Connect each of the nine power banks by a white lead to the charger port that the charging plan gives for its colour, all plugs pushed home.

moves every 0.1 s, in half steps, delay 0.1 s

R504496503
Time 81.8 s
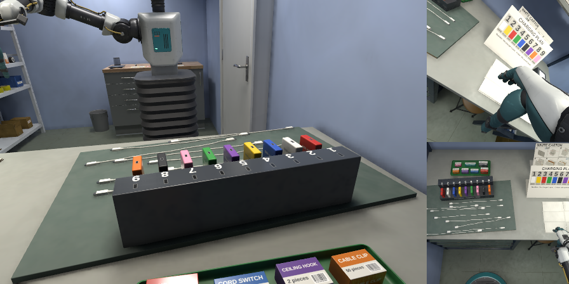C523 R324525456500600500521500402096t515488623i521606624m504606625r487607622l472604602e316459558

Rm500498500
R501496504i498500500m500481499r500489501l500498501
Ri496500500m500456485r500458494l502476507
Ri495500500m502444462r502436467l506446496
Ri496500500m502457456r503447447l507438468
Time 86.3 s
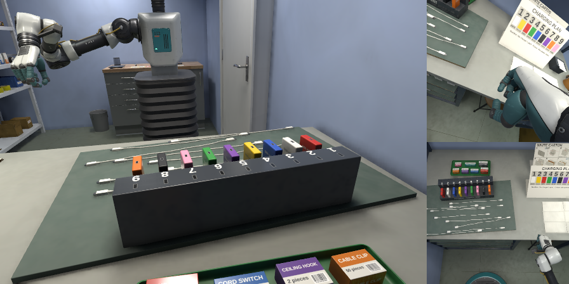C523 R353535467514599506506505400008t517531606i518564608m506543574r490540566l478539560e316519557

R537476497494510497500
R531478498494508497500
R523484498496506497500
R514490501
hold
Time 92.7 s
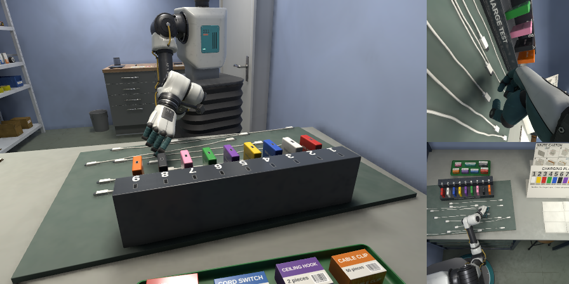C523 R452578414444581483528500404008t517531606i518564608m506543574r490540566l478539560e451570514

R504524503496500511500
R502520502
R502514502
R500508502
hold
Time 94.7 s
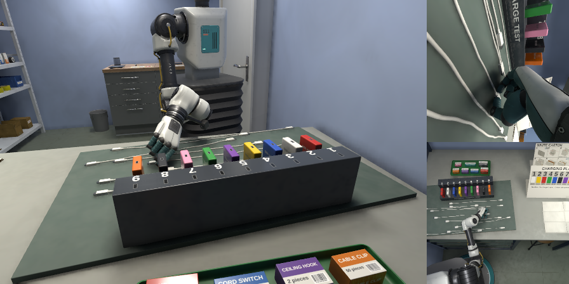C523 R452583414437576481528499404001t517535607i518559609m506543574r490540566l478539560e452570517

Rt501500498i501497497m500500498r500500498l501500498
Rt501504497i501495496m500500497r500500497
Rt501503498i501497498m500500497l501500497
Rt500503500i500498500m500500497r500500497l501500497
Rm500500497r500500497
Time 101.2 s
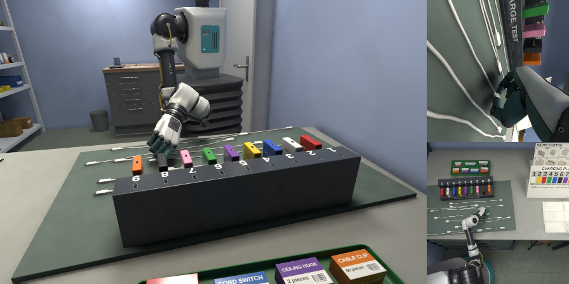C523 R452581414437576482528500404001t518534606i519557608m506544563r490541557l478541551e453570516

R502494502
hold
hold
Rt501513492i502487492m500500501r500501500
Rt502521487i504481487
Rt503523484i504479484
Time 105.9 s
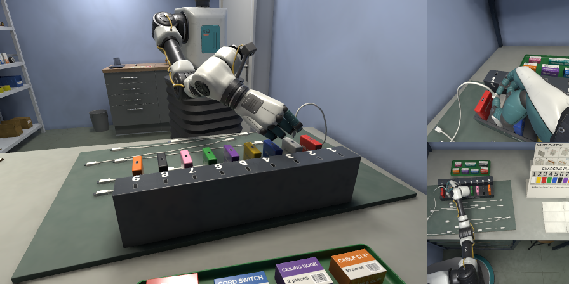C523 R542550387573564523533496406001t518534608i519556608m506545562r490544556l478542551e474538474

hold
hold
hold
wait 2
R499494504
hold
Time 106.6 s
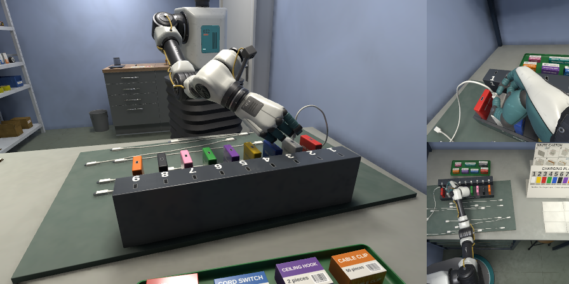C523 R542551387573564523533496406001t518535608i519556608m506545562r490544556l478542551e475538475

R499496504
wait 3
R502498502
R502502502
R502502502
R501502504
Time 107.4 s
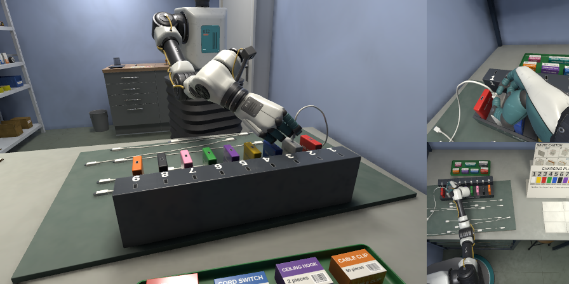C523 R542552387573564523533496406001t518535608i519556608m506545562r490544556l478542551e474539475

R501500504
R501500504
R501500504t502520487i504482488
hold
Ri504482487
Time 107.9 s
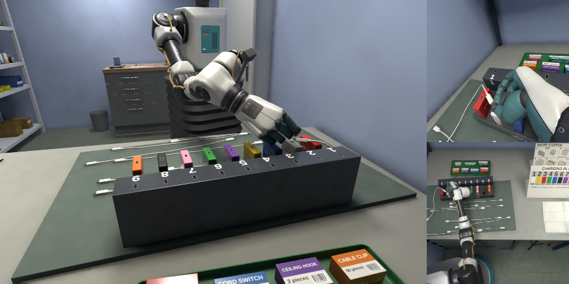C523 R542553387573564523533496406000t519541605i520550606m506545562r490544556l478542551e474539475

Rt503522484i505480485
Rt503522484
hold
R501488504t503521484i505482485r500499500
R504466509497502504500t501511492i502491492m500499503r500498502l500499502
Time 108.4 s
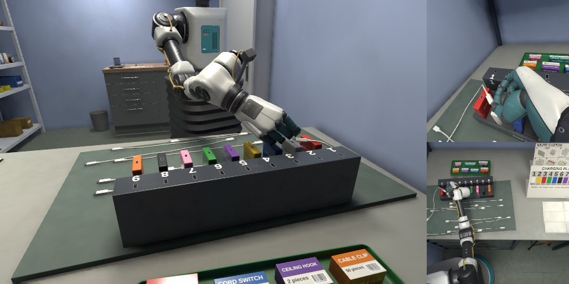C523 R542552388573564523533496406000t519541606i519550607m506545562r490544556l478542551e474539475

R508446514495506507500t500496498i500507499m500499507r500496505l501499503
R509444518492508509500t499486500i498516501m500498509r500499506l501498507
R507456520494508509500t499485501i498516502m500500509r500499505l501498506
R504476513497506506500t499489502
Rr500500502l500500502
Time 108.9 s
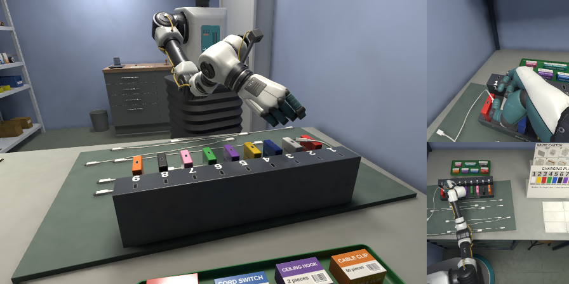C523 R543542390570569516527494404012t518528606i518566608m506544573r490541563l479539558e479539478

Rt499500500i499500500m500500501r500500502l500500502
Rt500501500i500499500
Rr500500502
R500494502
R496496501 B500500502
R490496500t500501500i500499500 B500500505
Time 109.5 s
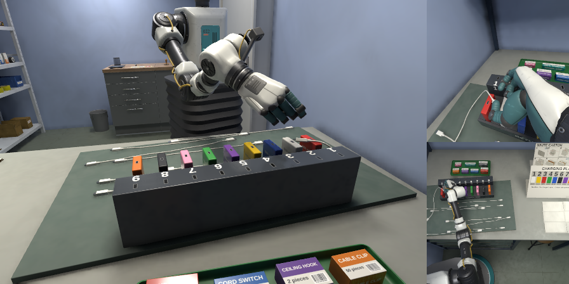C523 R543542390570569516527494404012t517528606i518566608m506544574r490541566l479539560e479539478

R484498499500502500500 B500500507
R480496496500504500500 B500500508
R474496495500506500500 B500500510
R469496492500506500500 B500500512
R465496491500506500500 B501500514
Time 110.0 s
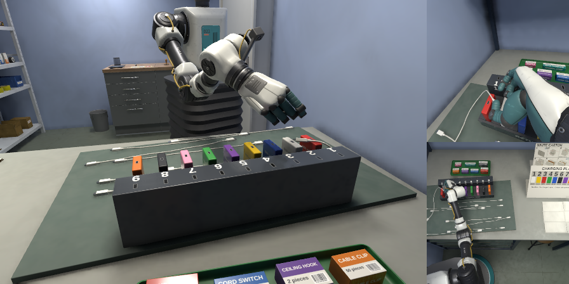C523 R543542390570569516527494404011t517529606i518565608m506544574r490541566l479539560e478541477

R461496491498506500500 B501500515
R457498490498508502500 B500500517
R453496489500508500500 B500500518
R449494488500508500500 B500500519
R447496488500508500500 B500499520
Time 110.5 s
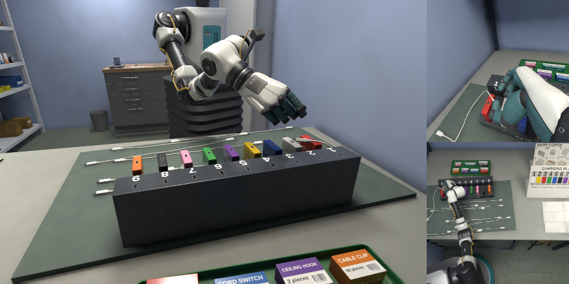C523 R543542390570569516527494404011t517529606i518565608m506544574r490541566l479539560e476544475

R443498487500510500500 B501499522
R442496485500510500500 B501500523
R442498483500510500500 B500500523
R442496485500510500500 B500500523
R437496486500510500500 B501500524
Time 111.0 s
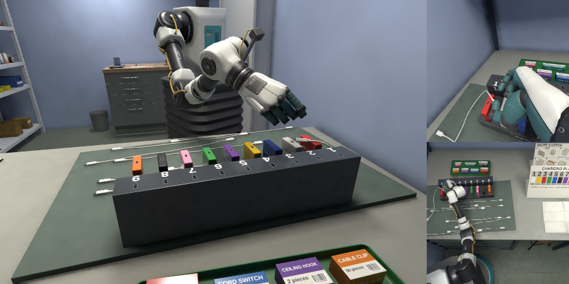C523 R543542390570569516527494404011t517529606i518565608m506544574r490541566l479539560e473547472

R435496486500510500500 B501500524
R438498484500510500500 B500500523
R438496484500510500500 B500500523
R439496487500510500500 B500500523
R441496487500510500500 B501500523
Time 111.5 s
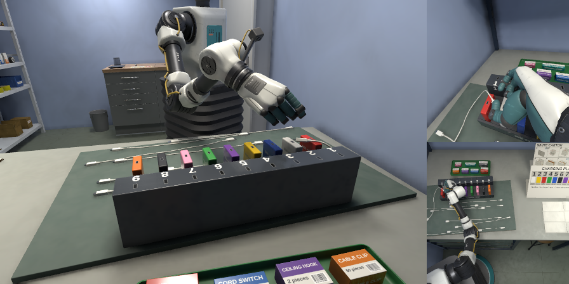C523 R543542390570569516527494404011t517529606i518565608m506544574r490541566l479539560e467549469

R443496487500510502500 B501500522
R446496486500510502500 B500499521
R450496486500508500500 B500499520
R449496488500508500500 B500500519
R455496490498508500500 B500500517
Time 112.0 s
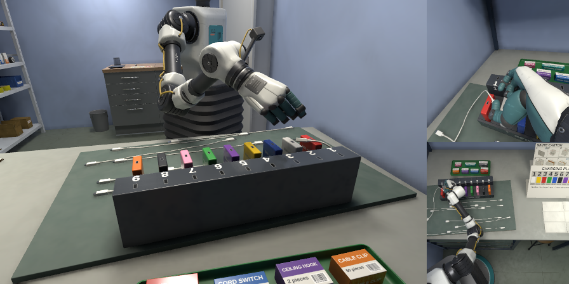C523 R543542390570570516527494404011t517529606i518565608m506544574r490541566l479539560e460549465

R461496493498506500500 B501500516
R463496493500506500500 B501500514
R467496492 B500500513
R471498494500504500500 B500500511
R476496498500504500500 B500500509
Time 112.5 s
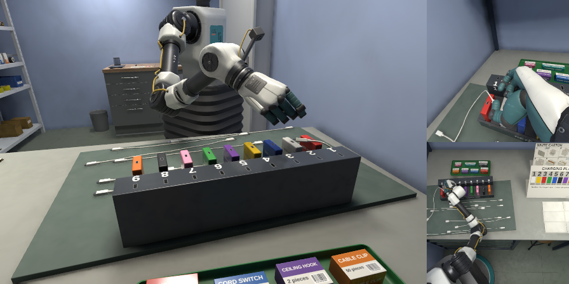C523 R543542390570570516528494404011t517529606i518565608m506544574r490541566l479539560e455547462

R482496499500504500500 B500500507
R488494498 B500500505
R492496499 B500500503
hold
hold
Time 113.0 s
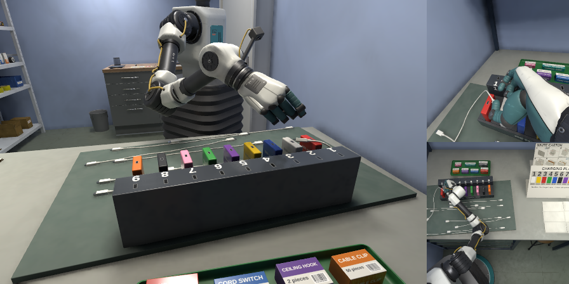C523 R543542390570570516528494404011t517529606i518565608m506544574r490541566l479539560e453546461

R499496504
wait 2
R500498502
R501504494495506505500
R501512486490512510500
R502518480485518515500
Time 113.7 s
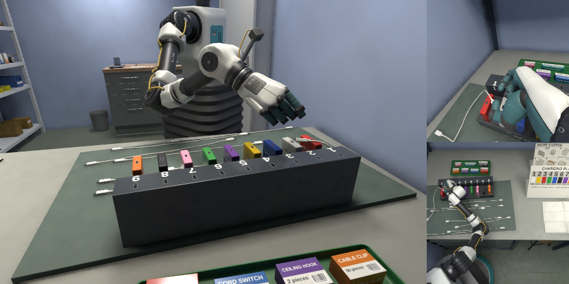C523 R543543389569572513525493404011t517529606i518565608m506544574r490541566l479539560e455547462

R504522478480522521500
R504524480479526527500
R505522485478528529500
R505516493478530530500
R506510503478530530500
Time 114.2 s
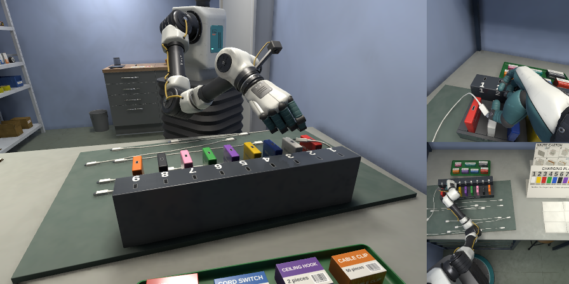C523 R543550382553584487508480402011t517529606i518565608m506544574r490541566l479539560e472554469

R508500514480528533500
R510494520480526533500
R512488525482524529500
R511486527485520526500
R508482524488516520500
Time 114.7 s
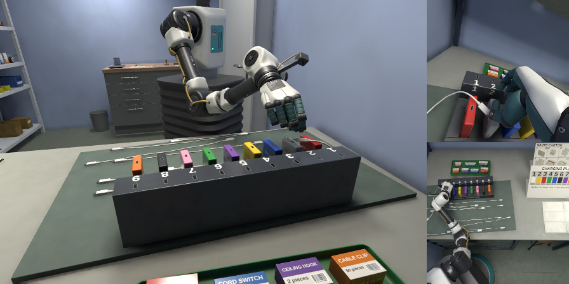C523 R544551385524590464493465407011t517529606i518565608m506544574r490541566l479539560e491555480

R507484520491510515500
R504490513495506507500
hold
hold
hold
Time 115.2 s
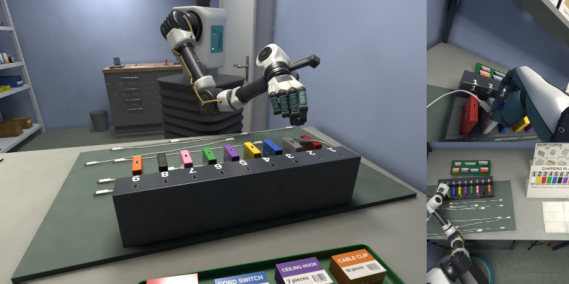C523 R545549388514590458491459409011t517529606i518565608m506544574r490541566l479539560e495555483

R501506506500496500500
R502518511500494502500
R504530511500492502500
R504534509500492500500
R503530505
R502522500500496500500
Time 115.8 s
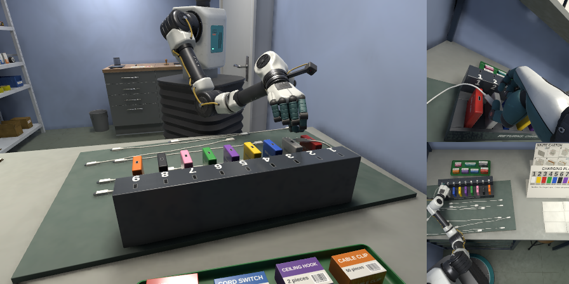C523 R546555389515590459496459409011t517529606i518565608m506544574r490541566l479539560e492558486

R502512498500498500500
R502510498
R502506498
R502502498
R500498500
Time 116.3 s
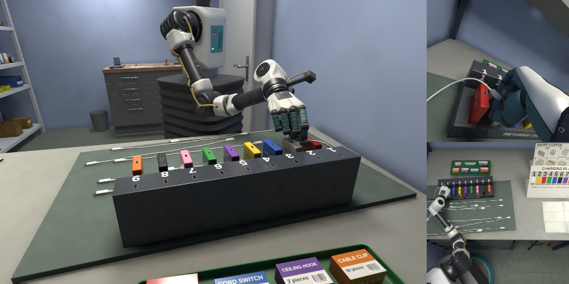C523 R546559388515590460497460409011t517529606i518565608m506544574r490541566l479539560e492558486

hold
hold
hold
Rt500504500i500495500
hold
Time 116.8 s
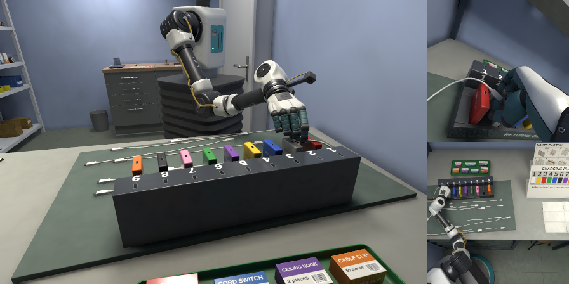C523 R546559388516590459497459409010t517529606i518564608m506544574r490541566l479539560e491558485

Rt500504500i500495500
Ri501495500
Rt500502500i501495500
Rt500499500i500499499
Rt500501499i500498498m500500499r500500499l500500499
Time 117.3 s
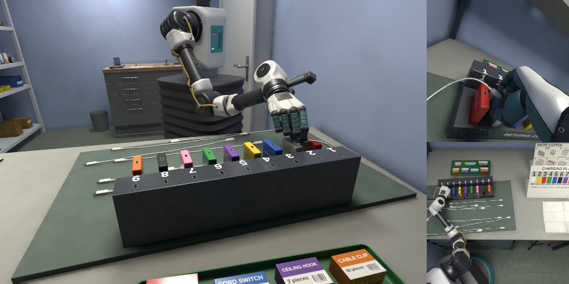C523 R546559388516590459497459409003t517533607i518559609m506544574r490541566l479539560e491558485

Rt501504497i501495496m500500497r500500497l500500497
Rt501507496i501493496l501500497
Rt501505497i501494497m500500497r500500497
Rt500506498i501493498m500500497r500500497l501501497
Rm500500497
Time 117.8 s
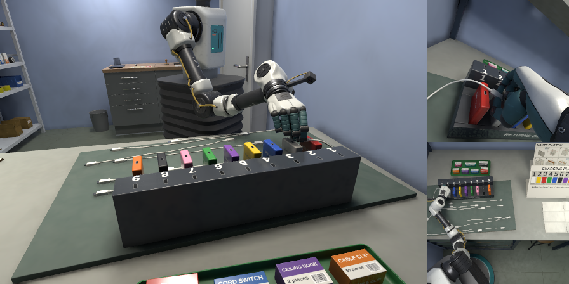C523 R546559388516590459497459409001t518535605i519557607m507544570r490541562l479539557e491558485

Rm500500497r500500497
Rt501506497i501492496m500500497r500500497l500500498
hold
Rm500500497r499501497l500500498
hold
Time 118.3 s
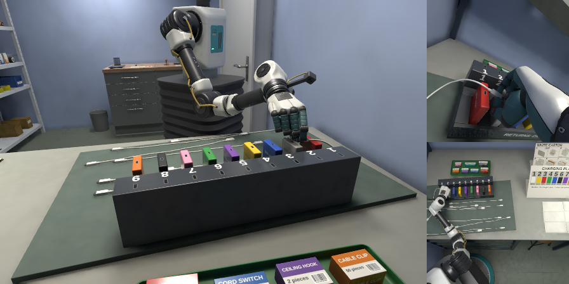C523 R546559388516590459497460409001t518535605i518557608m507544566r490541558l479540553e491558485

hold
R499492504t501506498m500501498r500501499l500501499
R499486504
R502480502
R502474502
R500470502
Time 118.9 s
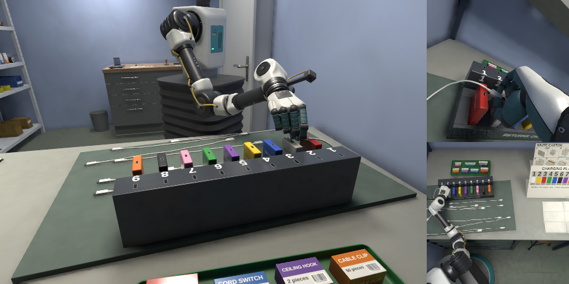C523 R546557388516590460497460409001t518535606i518557608m507545563r490542556l478541552e492558485

R499472504
R499480504
hold
R500494502
hold
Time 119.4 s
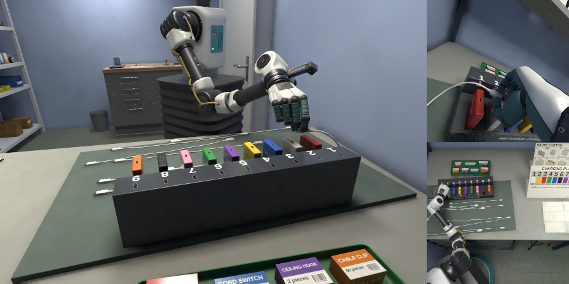C523 R546553388516590459497460409001t518535606i518557608m507545563r490542556l478541552e493557484

hold
R486488518508500501500
R471480535515498505500
R457474557521492508500
R447478567525488509500
R430502558523488508500
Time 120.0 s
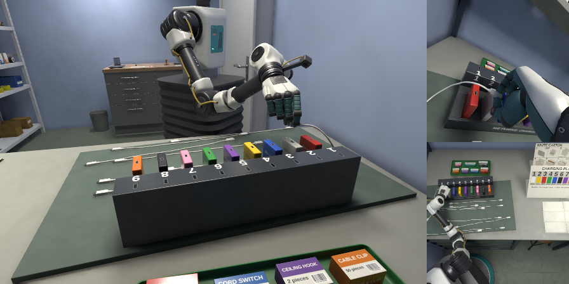C523 R540550396514594470501470405001t518535606i518557608m507545563r490542556l478541552e490558484

R413530539519492506500
R404552525514496503500
R401556520510498502500
R403558527509496504500
R407554540513492505500
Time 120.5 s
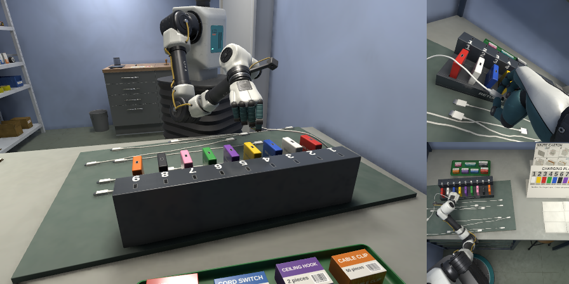C523 R518560405512598483507482402001t518535606i518557608m507545563r490542556l478541552e458563482

R416552556517488507500
R425548565519488508500
R431558564519488510500
R437566555515490507500
R457556533509494504500
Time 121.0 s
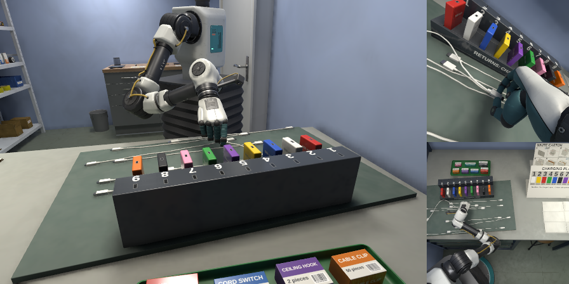C523 R497575419506600498517497402001t518535606i518557608m507545563r490542556l478541552e418548481

R479542514
R495524503
R502516500
hold
hold
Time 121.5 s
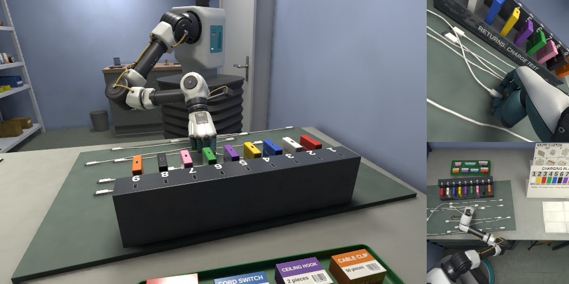C523 R493584422505600501519500402001t518535606i518557608m507545563r490542556l478541552e414547483

hold
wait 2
R504498501
R506500499
hold
hold
